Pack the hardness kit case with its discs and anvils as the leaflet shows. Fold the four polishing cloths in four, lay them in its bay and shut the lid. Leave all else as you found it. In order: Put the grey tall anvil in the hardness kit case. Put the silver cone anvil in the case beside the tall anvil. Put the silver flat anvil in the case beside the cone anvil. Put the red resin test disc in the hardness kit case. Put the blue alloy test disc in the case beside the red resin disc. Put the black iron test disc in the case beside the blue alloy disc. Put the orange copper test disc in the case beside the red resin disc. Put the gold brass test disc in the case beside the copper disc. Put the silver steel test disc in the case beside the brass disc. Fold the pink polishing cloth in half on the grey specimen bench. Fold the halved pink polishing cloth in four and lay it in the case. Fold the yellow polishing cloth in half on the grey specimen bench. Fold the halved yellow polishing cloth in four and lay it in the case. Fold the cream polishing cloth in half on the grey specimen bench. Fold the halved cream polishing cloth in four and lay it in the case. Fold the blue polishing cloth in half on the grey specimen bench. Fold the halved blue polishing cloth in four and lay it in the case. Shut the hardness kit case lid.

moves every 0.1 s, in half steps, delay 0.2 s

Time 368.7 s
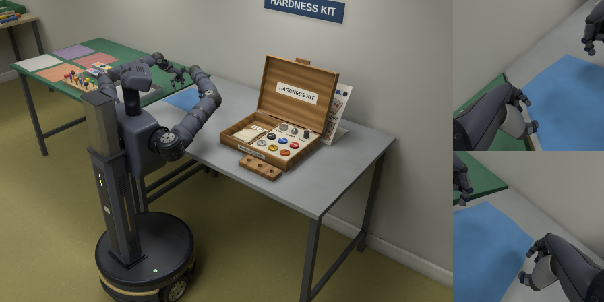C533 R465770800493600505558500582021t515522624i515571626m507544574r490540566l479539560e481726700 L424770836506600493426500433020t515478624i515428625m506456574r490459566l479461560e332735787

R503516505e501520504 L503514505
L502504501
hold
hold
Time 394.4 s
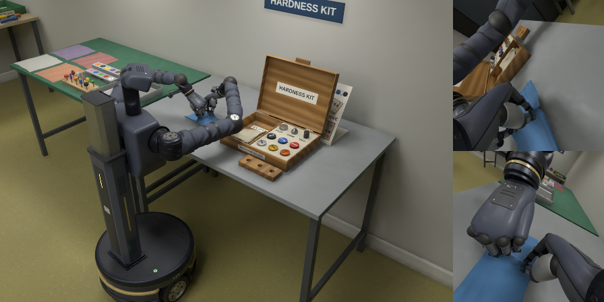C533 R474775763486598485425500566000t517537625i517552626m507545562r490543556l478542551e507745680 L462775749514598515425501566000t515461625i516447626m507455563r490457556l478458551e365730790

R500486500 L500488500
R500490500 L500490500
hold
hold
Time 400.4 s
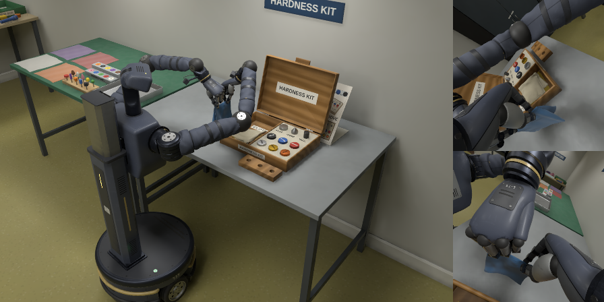C533 R498744736487598484423500564000t517537625i517552626m507545562r490543556l478542551e515734662 L486744722513598516423500564000t515461625i516447626m507455563r490457556l478458551e396708772

R508506494 L506506493
R513510489e505500489 L512510489
R516514486e507502483 L516514486e513498489
R520514483 L520516483e516498486
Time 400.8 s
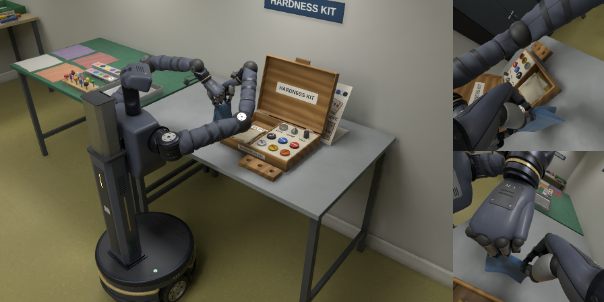C533 R499745735487598484423500564000t517537625i517552626m507545562r490543556l478542551e516734661 L487745721513598516423500564000t515461625i516447626m507455563r490457556l478458551e396708771

R523516479 L520516481
R524516480499500498500 L523516479499500498500
R524514480497500497500 L524514480497500495500
R523512479495500496500 L522514481495500495500
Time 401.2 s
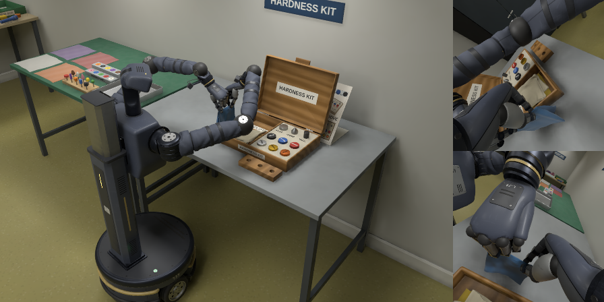C533 R503749731487598484423500564000t517537625i517552626m507545562r490543556l478542551e517736657 L491748717513598516423500564000t515461625i516447626m507455563r490457556l478458551e400709768

R524512480495500495500 L523514479495500495500
R524514480495498495500 L524512480495500495500
R524514480495498495500 L525512478495500495500
R524512480497500495500 L523512479e516502488
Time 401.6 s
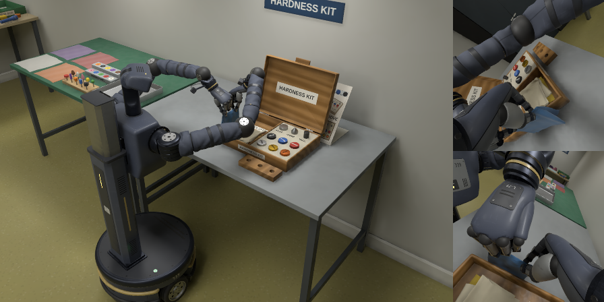C533 R509752727490598481423505564000t517537625i517552626m507545562r490543556l478542551e518737654 L497751713517598513423505564000t515461625i516447626m507455563r490457556l478458551e405711767

R523510479497500495500 L523512479497500495500e516502486
R523512477495500495500 L523512477495500495500e515508490
R524514480495500495500 L523514479495500495500
R524514482495500495500 L524514482495500495500
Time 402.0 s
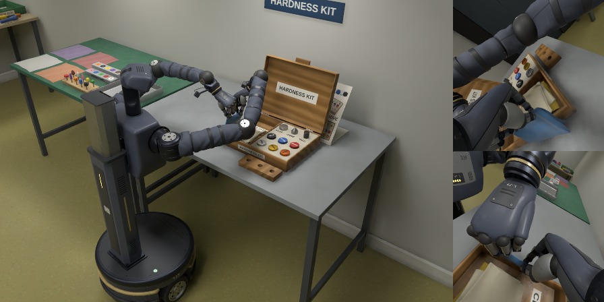C533 R515755721494597478423510563000t517537625i517552626m507545562r490543556l478542551e519737651 L503755707520597510423510564000t515461625i516447626m507455563r490457556l478458551e410713763

R524514480495500495500 L523514479495500495500
R523514479495500495500 L523514479493500494500
R523514479493500494500 L523514479494500492500
R522514481493500494500e500494485 L523516479494500492500
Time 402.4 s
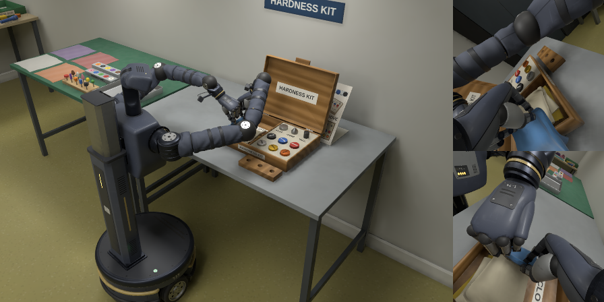C533 R520758718498597475424514563000t517537625i517552626m507545562r490543556l478542551e520738649 L508757704524597507424514563000t515461625i516447626m507455563r490457556l478458551e413715762

R524514482494500492500 L522516481496500493500
R522512481496500493500 L521514483495500495500e518528495
R519512485495500495500 L519512485495500495500e518528497
R513510489 L514510487e509516496
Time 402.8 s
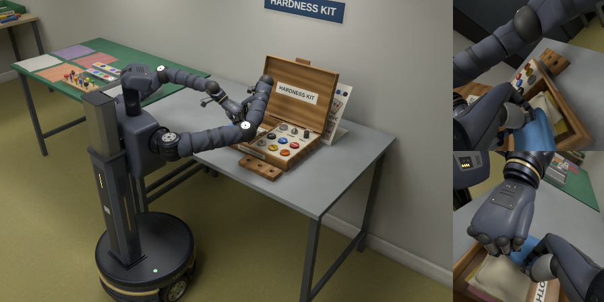C533 R525761713502596471425521562000t517537625i517552626m507545562r490543556l478542551e520737646 L513761699529596503425520563000t515461625i516447626m507455563r490457556l478458551e416718760

R509506492499500498500 L509506492497500497500
R504502495499500498500 L504502495499500498500
hold
R499500502
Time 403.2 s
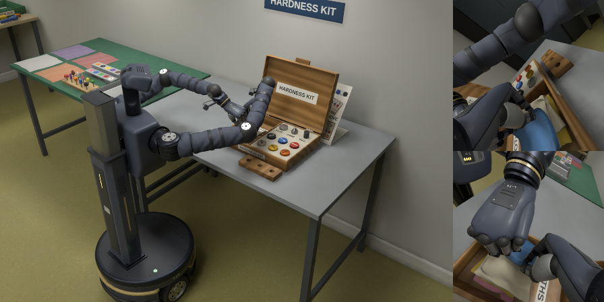C533 R528763711505595469425524562000t517537625i517552626m507545562r490543556l478542551e521738645 L516763697531595501425524562000t515461625i516447626m507455563r490457556l478458551e419723759

hold
R500500500 L500500500
R501502498 L501502498498500499500
R503504497499500498500 L503504497
R508508494 L508508494499500498500
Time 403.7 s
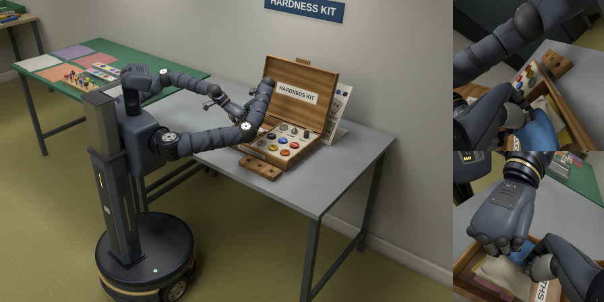C533 R528763711505595469425524562000t517537625i517552626m507545562r490543556l478542551e521738645 L516763697532595501425524562000t515461625i516447626m507455563r490457556l478458551e419723759

R510510493497500497500 L509510492497500495500
R511512491495500496500 L511512491495500495500
R511512491495500495500 L512514489495500495500
R512514489495500495500 L512514489495500495500
